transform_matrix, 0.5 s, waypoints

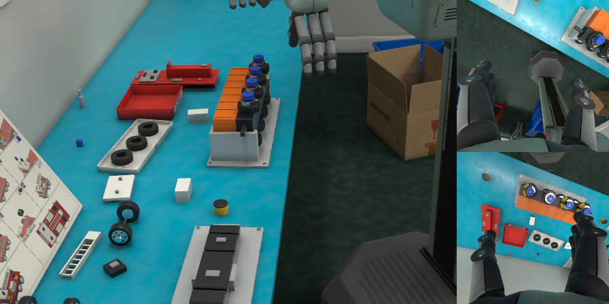R 454 -171 327, 0 0 -100, 0 100 0, 126, tips 0 -75 145, 23 74 147, 0 74 147, -23 74 147. L 421 242 318, 0 0 -100, 0 -100 0, 126, tips 0 76 145, 23 -74 147, 0 -74 147, -23 -74 147. Base. Camera 826 1428 808, -17 -86 -49, -97 24 -7
right matrix: -1.000 0.000 -0.002 0.454 0.000 1.000 -0.001 -0.171 0.002 -0.001 -1.000 0.327; gripper: 0.126; thumb: 0.000 -0.075 0.145; index: 0.023 0.074 0.147; middle: 0.000 0.074 0.147; ring: -0.023 0.074 0.147
left matrix: 1.000 0.001 -0.002 0.421 0.001 -1.000 0.000 0.242 -0.002 0.000 -1.000 0.318; gripper: 0.126; thumb: 0.000 0.076 0.145; index: 0.023 -0.074 0.147; middle: 0.000 -0.074 0.147; ring: -0.023 -0.074 0.147
base: 0.000 0.000 0.000

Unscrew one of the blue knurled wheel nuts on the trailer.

right matrix: -0.951 -0.310 -0.004 0.433 -0.310 0.951 -0.003 -0.174 0.005 -0.001 -1.000 0.282; gripper: 0.111; thumb: 0.000 -0.064 0.145; index: 0.023 0.062 0.147; middle: 0.000 0.062 0.147; ring: -0.023 0.062 0.147
left matrix: 1.000 0.001 -0.001 0.420 0.001 -1.000 0.000 0.243 -0.001 0.000 -1.000 0.318
